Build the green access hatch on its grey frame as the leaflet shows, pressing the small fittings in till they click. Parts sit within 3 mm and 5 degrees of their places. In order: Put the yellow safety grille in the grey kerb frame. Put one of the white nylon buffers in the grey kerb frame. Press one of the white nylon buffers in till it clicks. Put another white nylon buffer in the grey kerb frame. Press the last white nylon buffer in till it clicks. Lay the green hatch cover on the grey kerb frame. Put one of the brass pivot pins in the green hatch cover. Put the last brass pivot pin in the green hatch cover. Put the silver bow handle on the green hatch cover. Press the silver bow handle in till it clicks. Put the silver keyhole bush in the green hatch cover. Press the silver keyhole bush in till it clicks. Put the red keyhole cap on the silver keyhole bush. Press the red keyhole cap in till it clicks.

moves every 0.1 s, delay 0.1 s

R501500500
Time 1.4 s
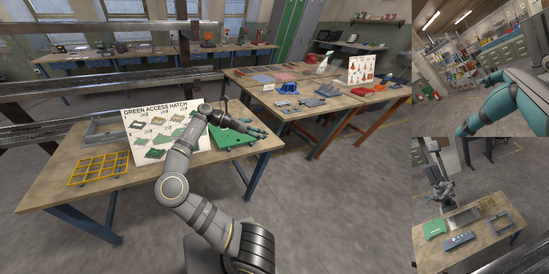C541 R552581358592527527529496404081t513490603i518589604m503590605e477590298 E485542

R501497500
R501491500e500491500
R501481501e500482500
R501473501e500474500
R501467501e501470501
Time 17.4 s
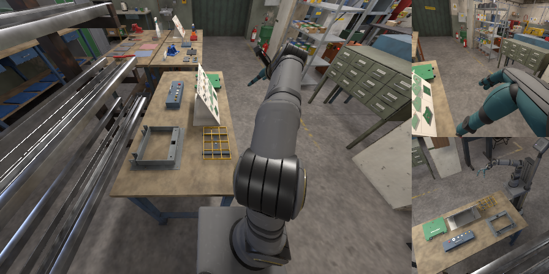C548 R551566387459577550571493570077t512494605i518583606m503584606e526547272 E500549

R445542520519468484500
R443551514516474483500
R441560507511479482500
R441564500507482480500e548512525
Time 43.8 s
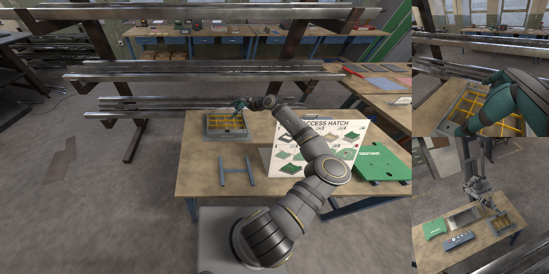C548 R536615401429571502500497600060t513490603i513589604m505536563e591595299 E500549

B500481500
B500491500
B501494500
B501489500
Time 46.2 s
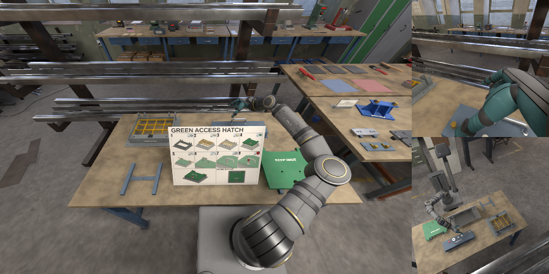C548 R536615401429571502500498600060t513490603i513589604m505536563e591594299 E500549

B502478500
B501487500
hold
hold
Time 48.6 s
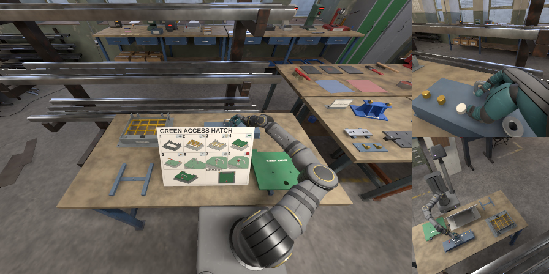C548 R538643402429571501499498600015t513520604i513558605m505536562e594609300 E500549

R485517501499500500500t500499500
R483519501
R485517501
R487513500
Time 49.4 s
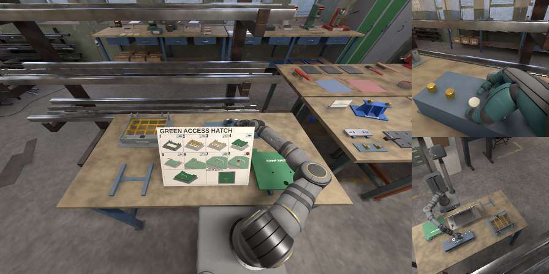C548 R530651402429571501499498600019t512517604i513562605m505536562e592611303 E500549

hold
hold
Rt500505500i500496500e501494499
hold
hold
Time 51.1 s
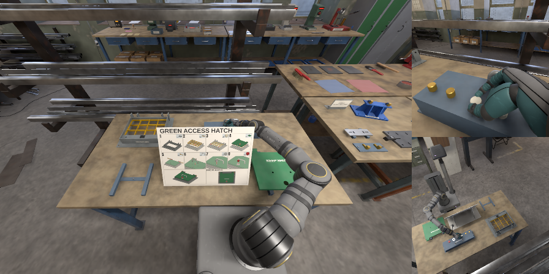C548 R529651402429571501499498600006t513526604i513553605m505537559e591610303 E500549

Rm500500497
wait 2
R501498500t502515495m500500498
R500496500
R500492500
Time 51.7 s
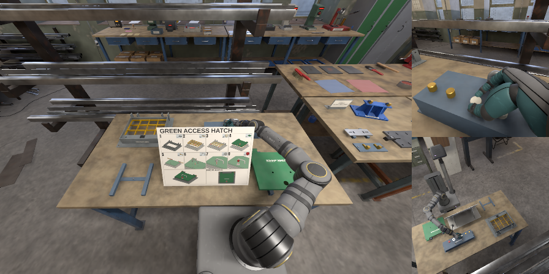C548 R530651402429571501499498600006t513526604i513553605m505537555e592610303 E500549

R500490500m500501498
R501486500
R500480500
R499466500500501500500
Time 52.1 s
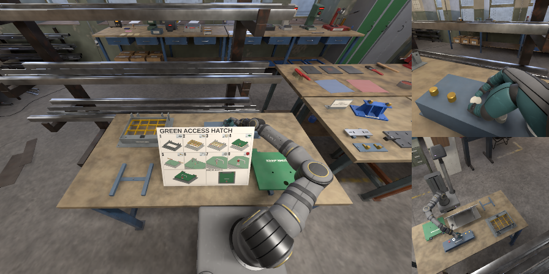C548 R530648402429571501499498600006t513526604i513553605m505538553e592609302 E500549

R496450499500502500500
R492440497500505500500e497457493
R486435495500507500500e493448491
R478437492500510500500
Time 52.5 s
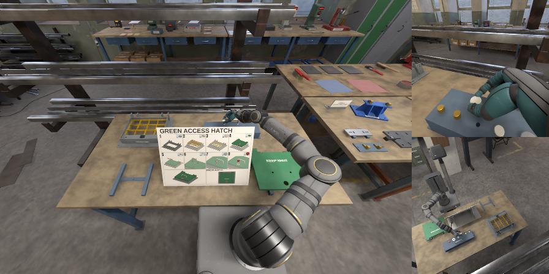C548 R528632402430571503503498600006t513526604i513553605m505538553e591600301 E500549

R470440490500514500500
R462446487500517500500
R456454485500520500500
R452464483500522500500
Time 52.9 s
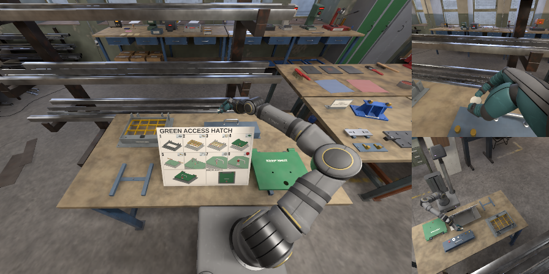C548 R518612399431571514519498598006t513526604i513553605m505538553e585579297 E500549

R452472483500523500500e414427469
R451478483500524500500e409443468
R452481484501524501500e419462472
R452483484502524501500
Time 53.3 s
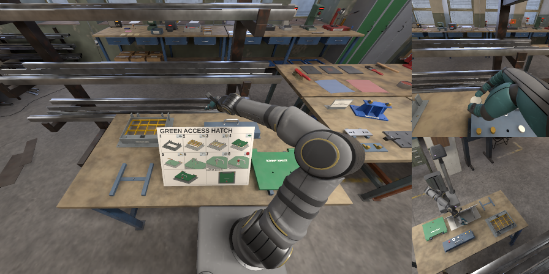C548 R502604394438572531543499590006t513526604i513553605m505538553e560554289 E500549

R453486484502524501500
R453491484501525500500
R452495485501525500500
R451500485501524500500
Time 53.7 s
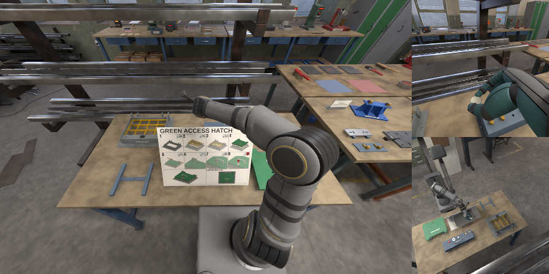C548 R487600389448571547566498575006t513526604i513553605m505538553e543550285 E500549

R451502485501523500500
R457504486501520500500
R466505488500517500500
R480504492500511500500
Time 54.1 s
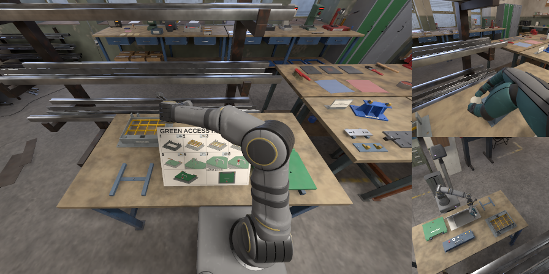C548 R472601385462571559583498556006t513526604i513553605m505538553e534555295 E500549

hold
R498501499
hold
hold
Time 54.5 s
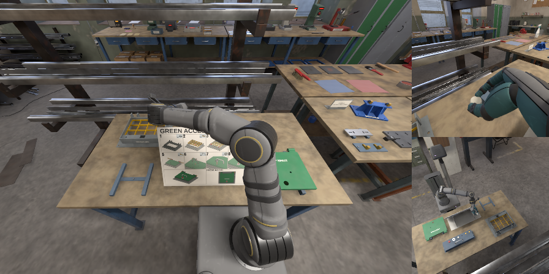C548 R468602383466571562587498550006t513526604i513553605m505538553e528558299 E500549

hold
R501499500
hold
R502498500
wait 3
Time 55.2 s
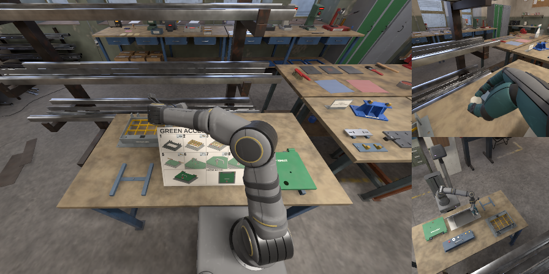C548 R468601383466571562586498550006t513526604i513553605m505538553e528558299 E500549

hold
B500506500
B500516500
B500527501
B500537501
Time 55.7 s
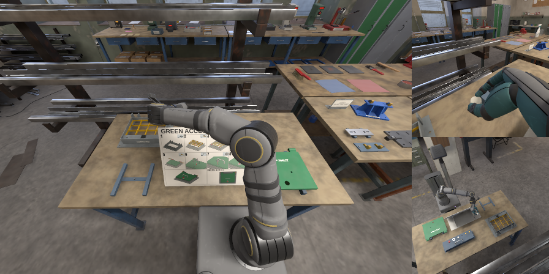C548 R468601383466571562586498550006t513526604i513553605m505538553e527558299 E500549

B500546501
B500554501
B500560501
B500565501
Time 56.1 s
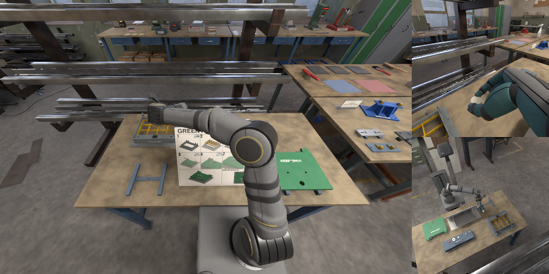C548 R468601383466571562586498550006t513526604i513553605m505538553e528558299 E500549

B500567501
B501566501
B501564501
B500560501
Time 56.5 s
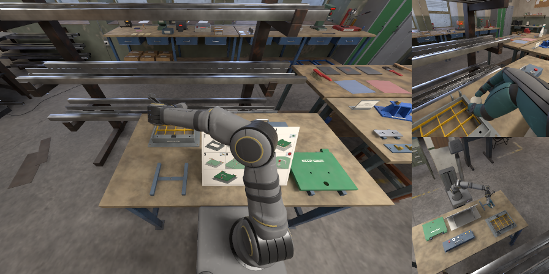C548 R468601383466571562586498550006t513526604i513553605m505538553e528558299 E500549

B500555501
B500547501
B500538501
B500527501
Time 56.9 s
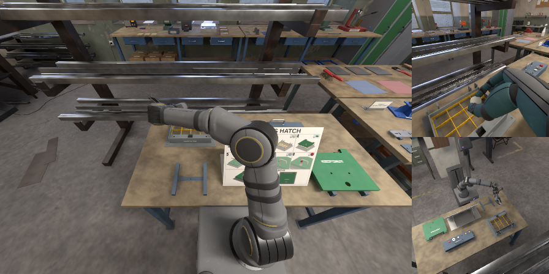C548 R468601383466571562586498550006t513526604i513553605m505538553e529558299 E500549

B500516500
hold
hold
hold
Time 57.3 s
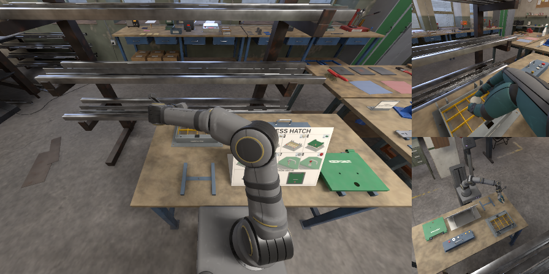C548 R469601383466571562587498550006t513526604i513553605m505538553e529558299 E500549

hold
R500512500
R501524500
R501541500
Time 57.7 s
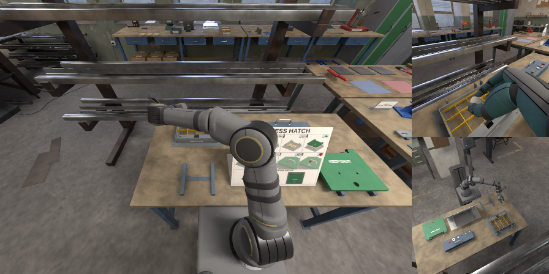C548 R468602383466571562587498550006t513526604i513553605m505538553e528558299 E500549

R499553500
R499562500
R498565500
R499565500
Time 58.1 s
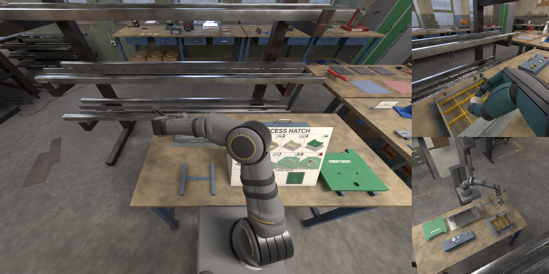C548 R467618383466571562587498550006t513526604i513553605m505538553e526562303 E500549

R498564500
R499556500
R500545499
R501528499
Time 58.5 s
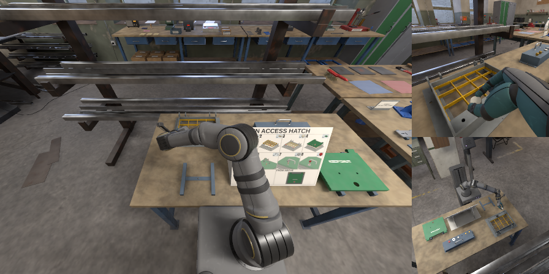C548 R467639384466571562587498550006t513526604i513553605m505538553e522570309 E500549

hold
R501504500
hold
hold
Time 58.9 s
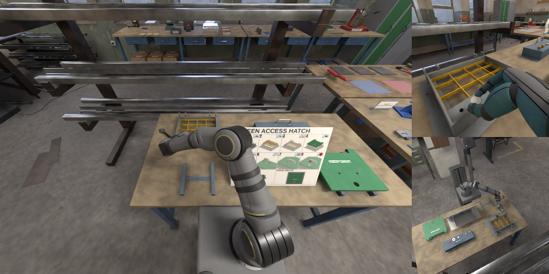C548 R467646383466571562586498550006t513526604i513553605m505538553e520573311 E500549

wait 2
R499502504
R497505509
R493510514
R491512517
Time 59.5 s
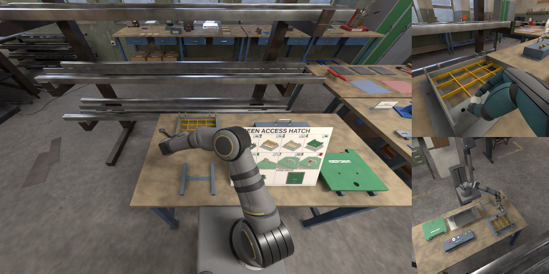C548 R466648385466571562587498550006t513526604i513553605m505538553e520574312 E500549

R492512516
R494509514
R496506509
R497504506
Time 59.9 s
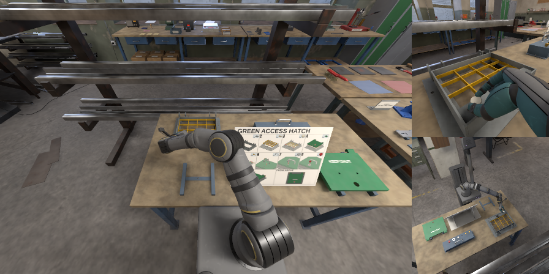C548 R463651390466571562587498550006t513526604i513553605m505538553e517580314 E500549

R499504503
R501504502
R501504500
R501504500
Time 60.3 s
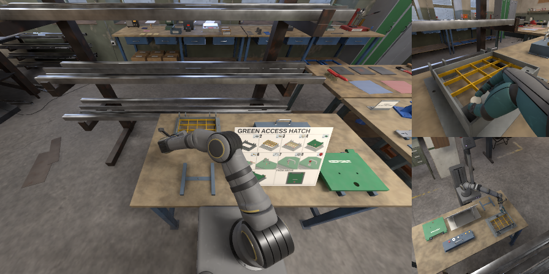C548 R462653391466571562586498550006t513526604i513553605m505538553e516582315 E500549

R501504500
R501504500
R501503500
R501502500
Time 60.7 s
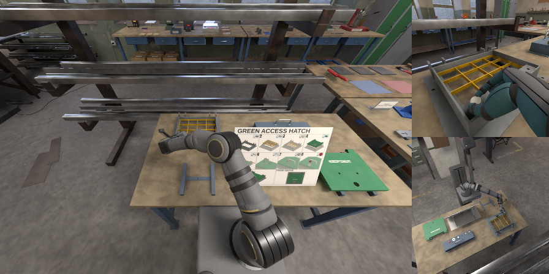C548 R462655391466571562587498550006t513526604i513553605m505538553e515583315 E500549

R501501500
hold
hold
hold
Rt501507498i501493498
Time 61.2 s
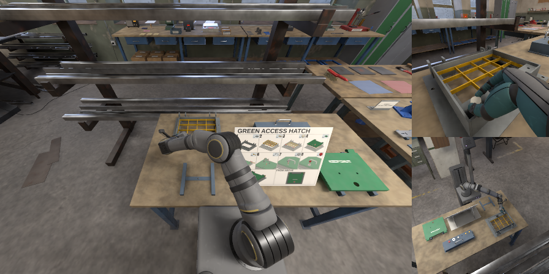C548 R462655391466571562586498550006t513526604i513553605m505538553e515583315 E500549

Rt499500500i500499500
Rt500499500i500501500
Rt500498500i500502500
Ri500502500
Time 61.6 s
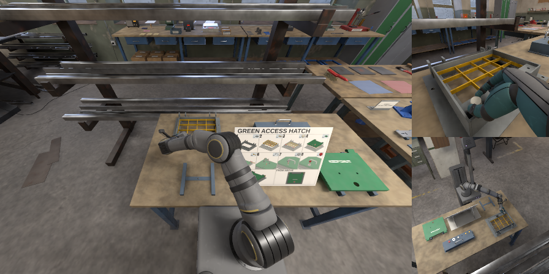C548 R462655391466571562586498550009t513525604i513555605m505538553e515583315 E500549

Rt500498500i500503500
Rt500497500
Rt500496500m500499503
Ri500502500m500499506
Rt500497500i500501500
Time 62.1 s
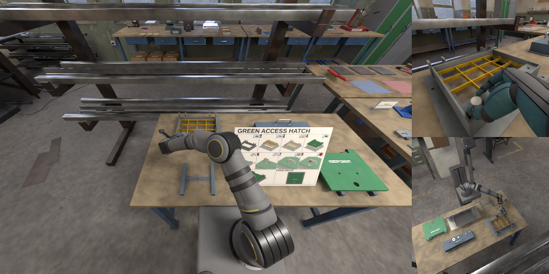C548 R462655391466571562586498550013t513522604i513558605m505537553e515583315 E500549

R501498500
R501495500
R501492500499500500500
R500489500496500500500m500500501
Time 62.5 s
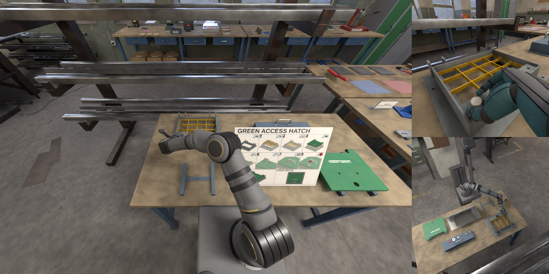C548 R462655391466571562586498550016t513520604i513559605m505537558e515583315 E500549

R498489499490499500500m500500502
R496491498484499500500i500501500
R494493498479498500500m500500502
R493495497476498500500m500500502
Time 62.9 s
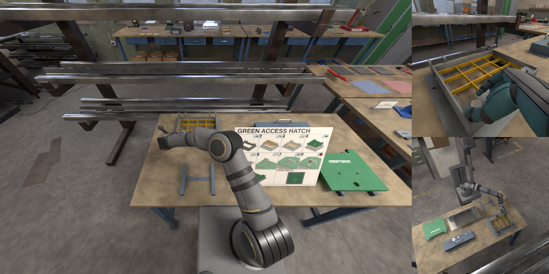C548 R461652391466576555586502551016t513519604i513559605m505536560e517582315 E500549

R494497498478498500500
R495499498482499500500
R497502499488499500500m500500501
R498504499
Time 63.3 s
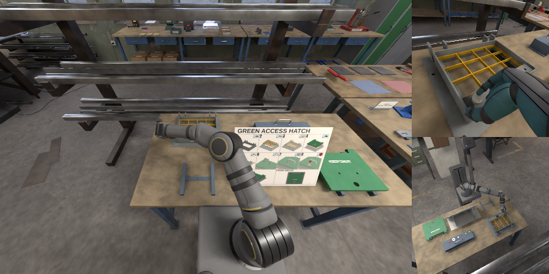C548 R459651389465587534585514550017t513519604i513560605m505536562e517585317 E500549

R500506499497500500500
R500507500
R500510500
R500513500
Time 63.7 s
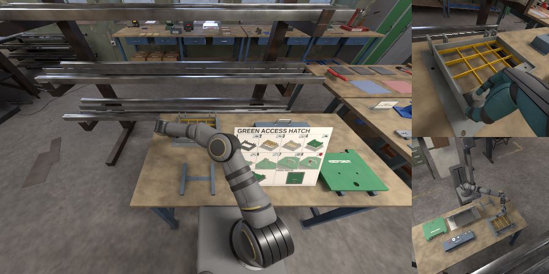C548 R458652389465589529585517549016t513519604i513559605m505536562e516587317 E500549

R499512499i499501501
R498509499i498502501
R498504499i498504502
R497499499
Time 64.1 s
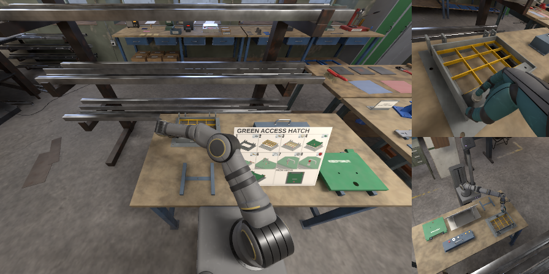C548 R459653389466589530586516549015t513519604i514557604m505536562e515587318 E500549

R500496500500499499500i498504502
R503495502502500496500i498503501
R508495504505500492500
R511496506507500489500
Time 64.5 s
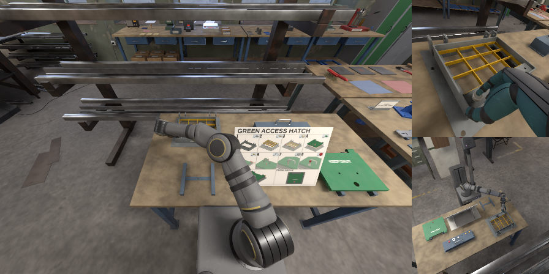C548 R459652389467590530586515550017t513519604i512561606m505536562e516587317 E500549

R511500506507500489500i501499499
R508504504i501498499
R504507502502500496500
R502510501
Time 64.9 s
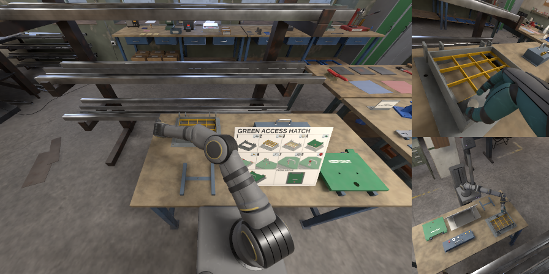C548 R462652391478591536586502550017t513519604i512560606m505536562e513587316 E500549

R501510500
R501509500
R501505500
hold
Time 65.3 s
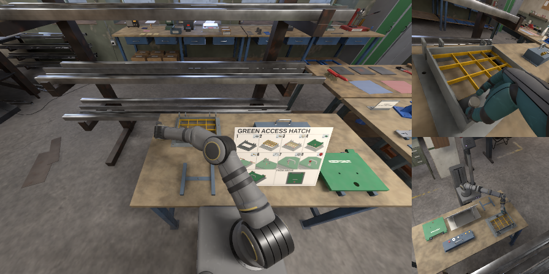C548 R462655391479591536586500550016t513519604i513559605m505536562e513589316 E500549

R501501500
hold
Rt499500501
R501501500t498500501
Rt499501500i500498500
Rt499505500i500495500
Rt499506500
Ri500495500
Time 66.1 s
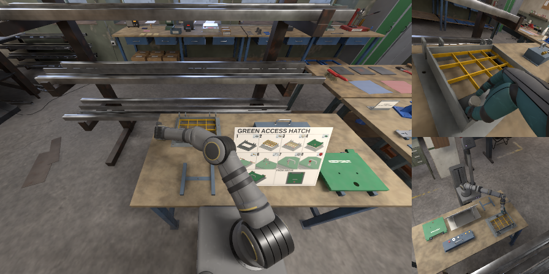C548 R462655391479591536586500550015t514520605i513558605m505536562e512589317 E500549

Rt499505500i500495500
Rt499506500i500499500
hold
Rt499507498i501493498m500500499
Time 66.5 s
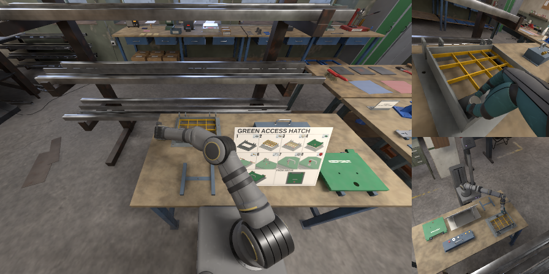C548 R462655391479591536586500550008t514525606i513555606m505536562e512589317 E500549

Rt500512496i502487496m500500497
Rt500515494i503483494
Rm500500497
R501500500t500516495i502484495m500500497
R501499500
R501498500m500500497
R501497500
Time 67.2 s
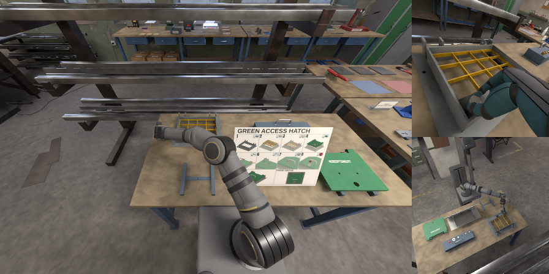C548 R462655391479591536586500550006t514526605i513553605m506537558e512589317 E500549

hold
Rt500511497i502489497m500500498
Rt500510497i501490497m500500498
Rt501511496i502489496m500500498
Rt501513496i502487496m500501498
Rt501515495i502486495
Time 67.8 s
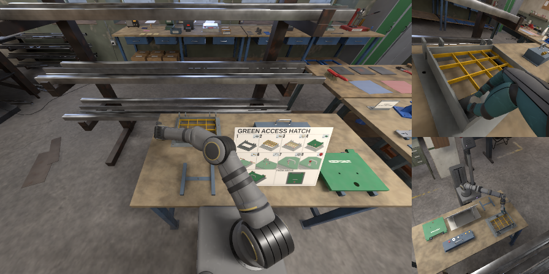C548 R462655391479591536586500550007t514526605i513553605m506537553e513589316 E500549

Rt500508498i501493498
R502499500t500500501i500501500m500499501
Rt500499500m500499501
Rt500498500i500502500
Rt500498499i500502500
Rt500498500i500503500
Rt500493499i500506500m500500503
Rt500495500m500500505
Rm500499506
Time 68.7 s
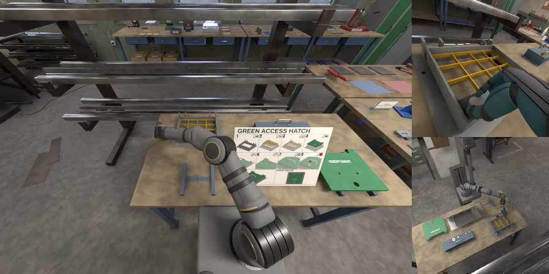C548 R463655391479591536586500550013t513521605i513557606m506537554e513589316 E500549

Ri500501500m500500505
Rt499500500m500500504
R500500500
hold
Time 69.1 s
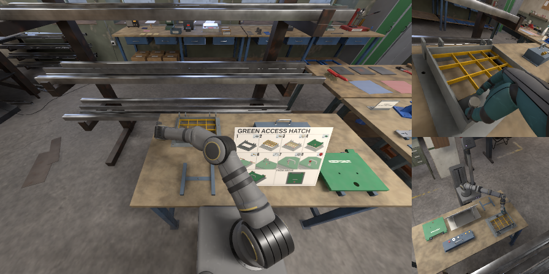C548 R463655391479591536586500550018t513518605i513561606m506536561e513589317 E500549

hold
Rt500499500
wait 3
Rt500498500
R501500500
hold
hold
R501495498t500497500i500501500
R503490496
R504482494t499496500
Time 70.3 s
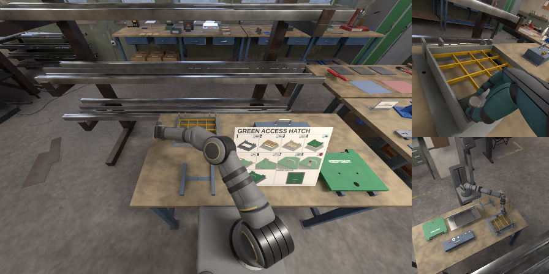C548 R462655391479591536586500550018t513518604i513561606m506536562e513589316 E500549

R506475492
R506465491t499500500
R507455489t500501500
R510447486
